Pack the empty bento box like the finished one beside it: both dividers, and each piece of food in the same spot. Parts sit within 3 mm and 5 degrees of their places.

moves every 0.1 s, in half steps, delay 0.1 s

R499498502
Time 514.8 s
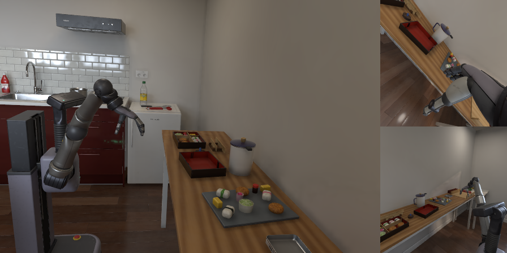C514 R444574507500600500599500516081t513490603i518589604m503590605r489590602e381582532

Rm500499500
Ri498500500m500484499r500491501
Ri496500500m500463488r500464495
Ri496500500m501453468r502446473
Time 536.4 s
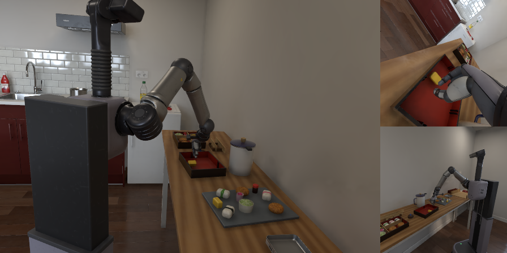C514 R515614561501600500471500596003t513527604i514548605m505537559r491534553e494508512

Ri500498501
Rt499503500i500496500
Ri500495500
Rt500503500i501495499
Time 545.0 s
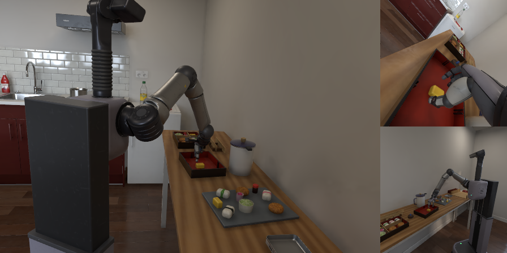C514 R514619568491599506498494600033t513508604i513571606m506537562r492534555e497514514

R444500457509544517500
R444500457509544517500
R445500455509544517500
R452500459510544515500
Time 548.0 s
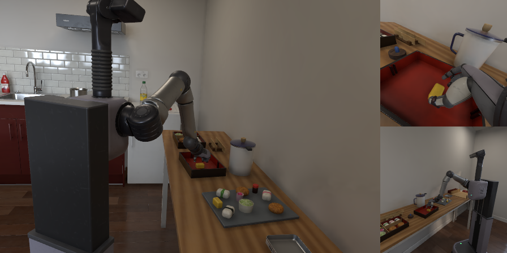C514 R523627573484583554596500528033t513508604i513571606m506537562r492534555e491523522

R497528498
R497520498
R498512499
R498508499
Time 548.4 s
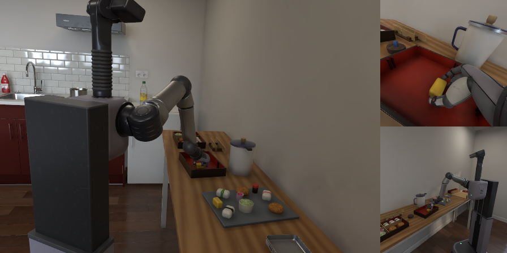C514 R523631573484583554596500528033t513508604i513571606m506537562r492534555e492526523

hold
hold
hold
Rt500506500i500496500
hold
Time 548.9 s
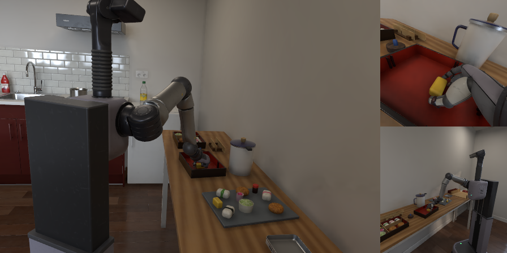C514 R523632573484583554596500528032t513509604i513570606m506537562r492534555e492527523

Rt500506500i500496500
Rt500504500i500495500
Rt500499500i500500499
Rt500503500i500496500m500500499r500500499
Rm500500498r500500498
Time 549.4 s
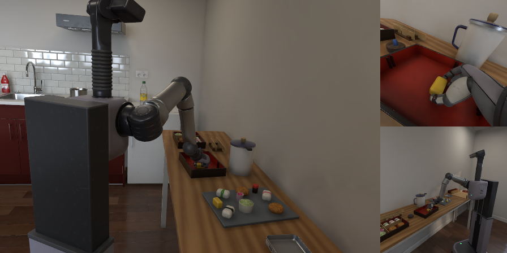C514 R523632573484583554596500528027t513512605i513567605m506537562r492534555e492527523

Rt500505500i500496500m500500497
Rt500505499i500496499r500500498
Rt500506499i500495499m500500498r500500498
Rm500500498r500501498
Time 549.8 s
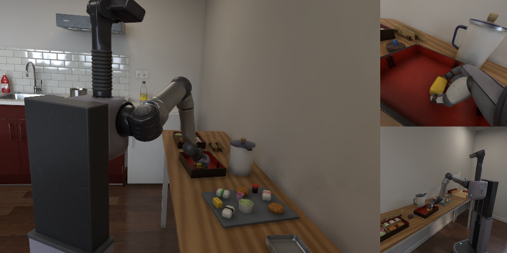C514 R523632573484583554596500528025t513514604i512566605m506537559r492534552e492527523

Ri501495500
Re512500495
Re540498482
Re565500468
Re580504456
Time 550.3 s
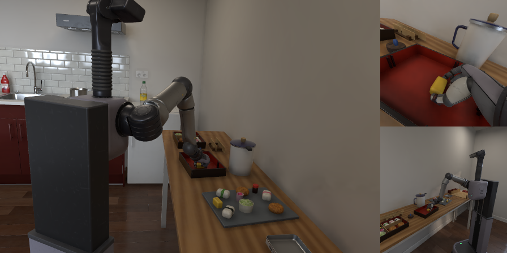C514 R523632573485583554596500528025t513514604i513566605m506537557r492535551e497527521

Re583510451
R498498499e584518447
Re580524445
R497496501498500499500e562522452
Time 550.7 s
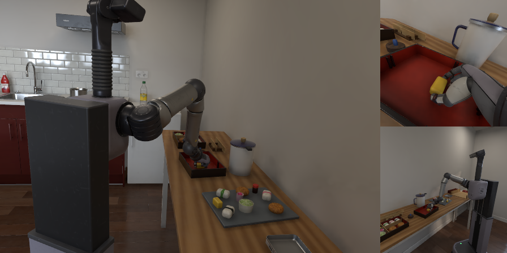C514 R523632573485583554596500528024t513514604i513566605m506537557r492535551e511529513

R499492502494500499500e531508474
R496490502486500497500
R495490504476500493500
R495492504468500491500
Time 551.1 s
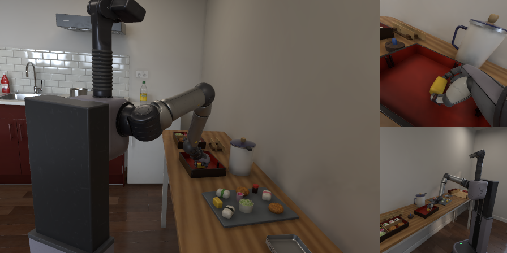C514 R523631573486585550596500528024t513514604i513566605m506537557r492535551e513529511

R497492505470500492500
R498492503474500492500
R497494501479500493500
R497494501479500493500
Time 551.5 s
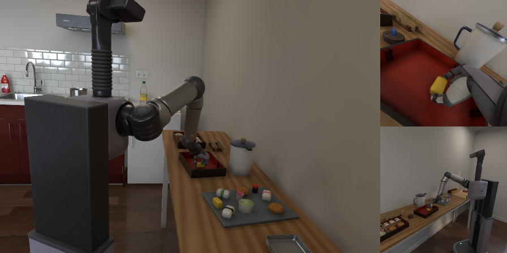C514 R523630574490593535596500528024t513514604i513566605m506537557r492535551e502524517

R497496501479500493500
R496494502478500494500
R496496502478500494500
R498494503481500494500e442502524
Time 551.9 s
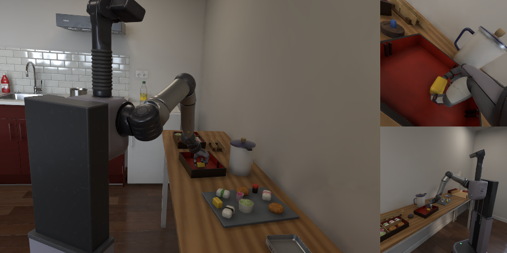C514 R523630574493597522596500528024t513514604i513566605m506537557r492535551e492523522

R498496503481500494500
R497496505481500494500e466508515
R495496504481500494500
R496498502479500493500
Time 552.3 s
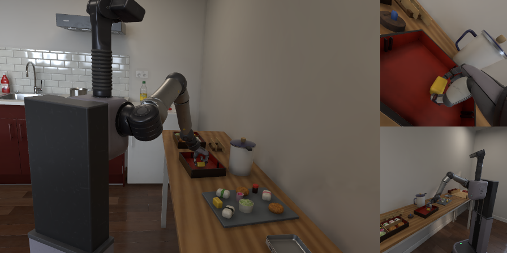C514 R523630574497599511596500528024t513514604i513566605m506537557r492535551e486524524

R496498502478500494500
R497498501478500494500
R497498501480500495500
R497498501480500495500
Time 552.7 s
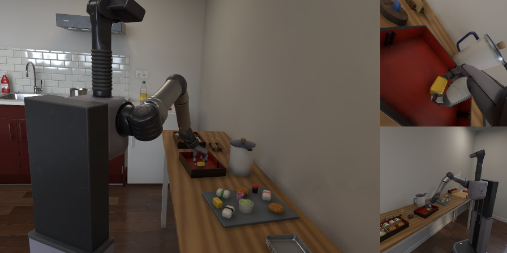C514 R523629574501600498596500528024t513514604i513566605m506537557r492535551e488526524

R496498502480500495500
R496498502481500494500
R497498501479500493500
R496498502476500493500
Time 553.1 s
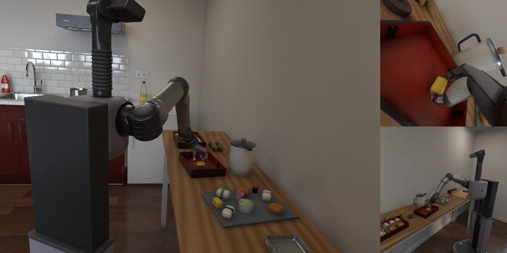C514 R523629574504599487596500528024t513514604i513566605m506537557r492535551e490529525

R497498505470500492500
R497500505465500489500
R497502505460500489500
R495502504462500490500
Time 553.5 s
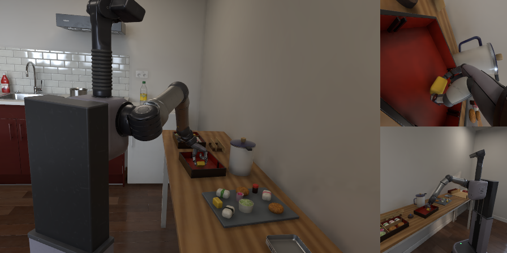C514 R523629575509595469596500528024t513514604i513566605m506537557r492535551e489536528

R495502504468500491500
R496502502474498492500
R497502501479498493500
R497502501482500495500
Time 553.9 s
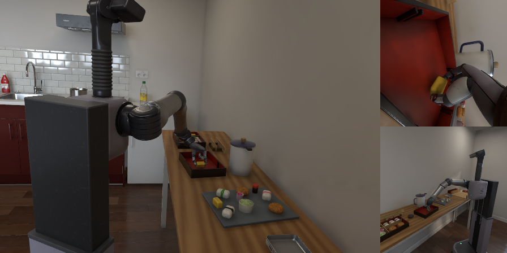C514 R523630575514586452596501528024t513514604i513566605m506537557r492535551e487545530

R496502500
R498502499t501502500i500497500
Rt500501500i500499500
Rt500499500i500501500
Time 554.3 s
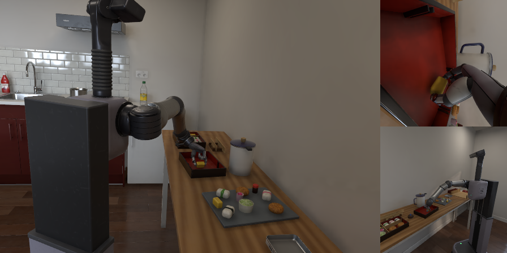C514 R522630575515583446596500528025t513514604i513566605m506537557r492535551e486549530

Rt500497500i500503500
Rt500496500i500504500
Rt500496500i500504500
Rt500496500i500502500m500500502r500500501
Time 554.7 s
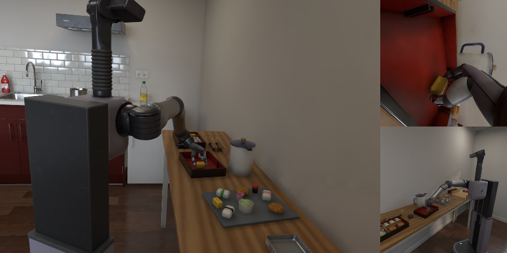C514 R523631575515583446596500528030t512511604i513570606m506537557r492535551e486549530

Rm500500503r500499503
Rm500500504
Rr500499503
Rr500500502
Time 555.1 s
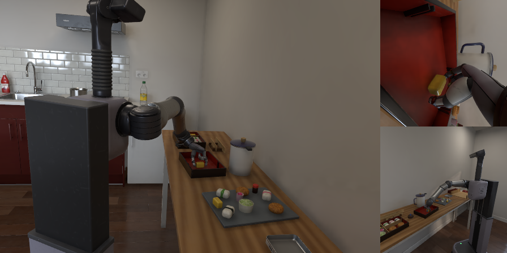C514 R523631575515583446596500528033t512508604i513571605m506537561r492533555e486549530

hold
Rm500500501
hold
R497492498
R497478498
R498462499
R498446499e494456499
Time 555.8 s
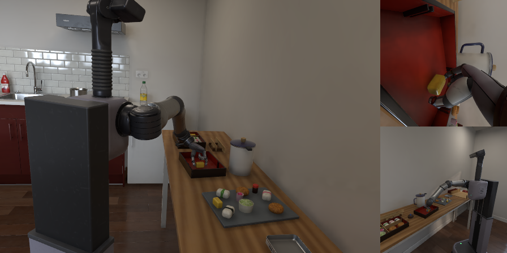C514 R522629575515583446596500528033t512508604i513571605m506537562r492534555e486546530

R498444499e496454495
R497452498504500500500
R499468497512500502500
R500484496522500506500
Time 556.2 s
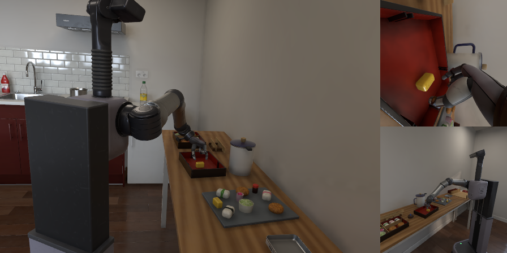C514 R522620575515584448596500528033t512508604i513571605m506537562r492534555e486538529

R500490496530500508500
R499494495532500509500
R499496495527500509500
R498498496518500505500
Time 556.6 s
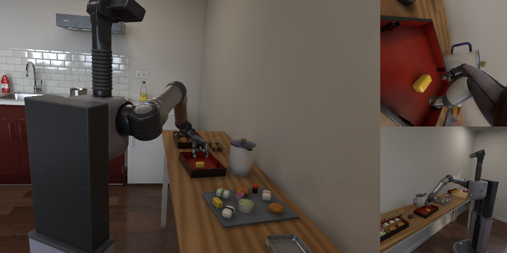C514 R523619575511592462596500528033t512508604i513571605m506537562r492534555e488529526

hold
hold
R498498499
hold
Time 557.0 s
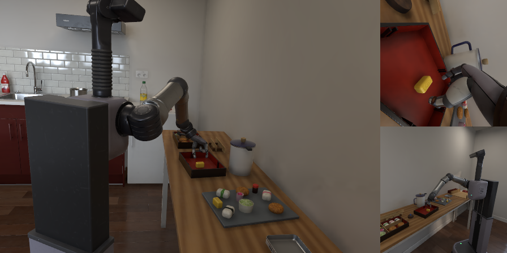C514 R523619575509594467596500528033t512508604i513571605m506537562r492534555e489528525

hold
hold
R499498497
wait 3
R498496496503512499500t500508500i500493500
R498494496505524499500t500502500i500499500
R496492495509536496500t500505500i500496500m500500498r500500498
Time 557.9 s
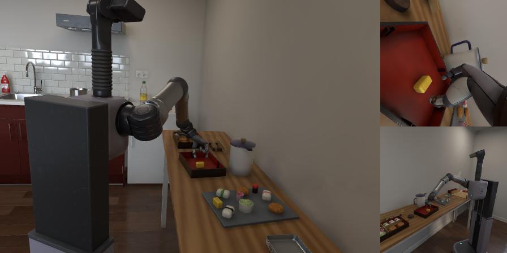C514 R523619574508594468597500522028t512512604i513567606m506537562r492534555e489528525

R497492494512540495500t500504500i500495500m499500500r500500501
R494492490512544495500i500495500r500500501
R495492488512546495500t500504500i500494500m500500501r500500501e491508504
R493494484512546495500t500501500i500498500
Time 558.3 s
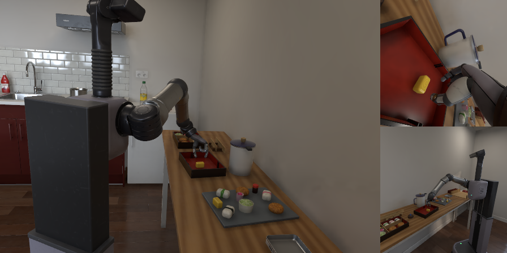C514 R522618573503596473600496497022t513515604i513563606m505536562r492534556e488530526

R493494484513546494500t500504499i500494499m500500499r500500498
R492496482512546495500t500502500i500499500m500500501r500500499
R490496481512546495500t500503499i500496499m500500499
R491498479512546495500t500500501i500501500m500500501r500500501
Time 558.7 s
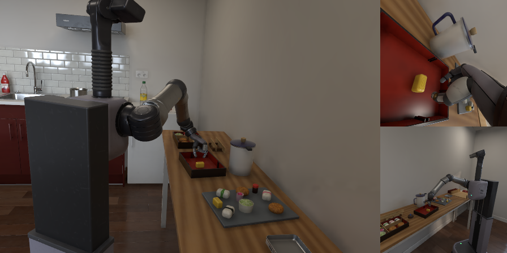C514 R521618571499598480595495470017t513518604i513560605m505536562r492534555e488530526

R490498478512544495500
R490496478512546495500
R490496481512546495500
R491496483512546495500
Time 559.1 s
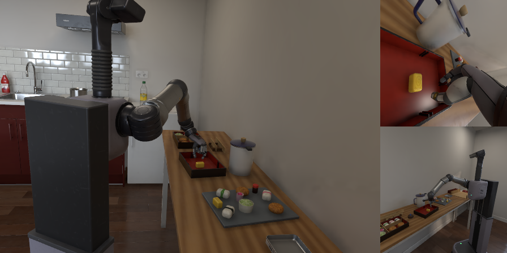C514 R520617568497599488583495445018t513518605i513560605m505536563r492534556e489530526

R493498484512544495500
R493500484512546495500
R493498484512544495500
R494498487510542494500
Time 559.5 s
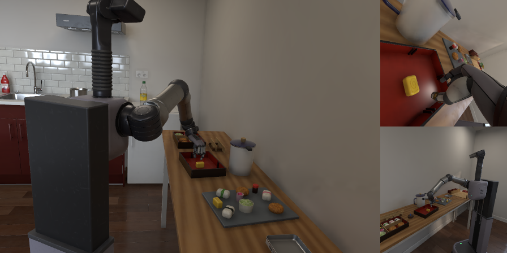C514 R519618565498600496566498424018t513518605i513560605m505536563r492534556e490530525

R493498492509536496500
R496498495506524497500
hold
hold
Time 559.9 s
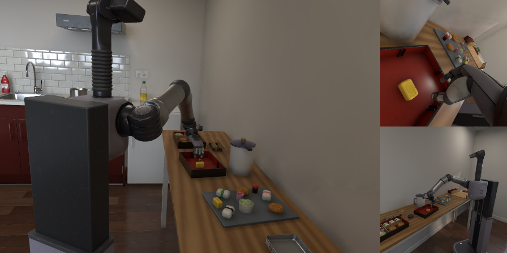C514 R518618565500600500552500415018t513518605i513560605m505536563r492534556e491530525

hold
B500501499
B505507493
B513518481
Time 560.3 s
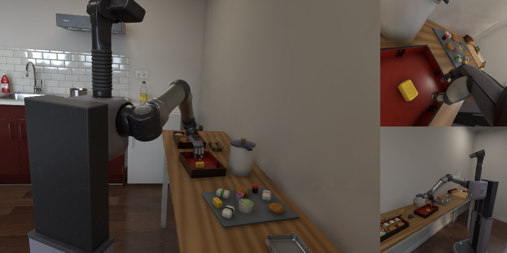C514 R518617564500600500551501414018t513518605i513560605m505536563r492534556e491530525

B523530467
B530540457
B535546450
B537549447
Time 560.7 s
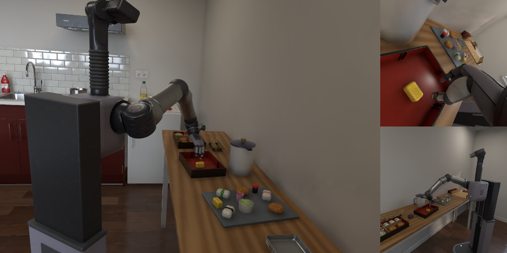C514 R519617570500600500542500409018t513518605i513560605m505536563r492534556e488530534

B536547449
B531541455
B524531465
B515519478
